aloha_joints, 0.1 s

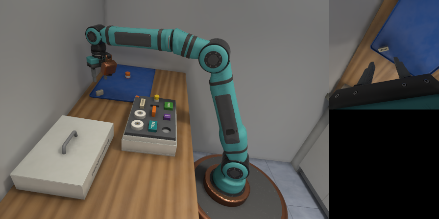R joints 2 20 77 0 83 -154, 858 -33 935, -1 1 -100, -48 -88 0, 54. Base. Camera 322 850 1442, 16 -82 -55, -96 -26 12
[0.043, 0.348, 1.341, 0.005, 1.454, -2.683, 0.49, 0.000, 0.000, 0.000]

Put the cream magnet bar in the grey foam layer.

[0.055, 0.372, 1.368, 0.002, 1.395, -2.711, 0.49, 0.000, 0.000, 0.000]
